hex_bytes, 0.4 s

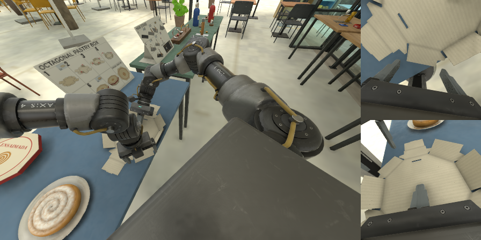R -224 517 366, -26 64 -73, -94 -1 33, 0. L -162 493 202, 0 100 1, 90 -1 44, 103. Base. Camera 1335, 0 78 62, 100 0 0

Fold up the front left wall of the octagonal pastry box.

800800800800800800FFF7FE7FF91B8058007F5115800800800
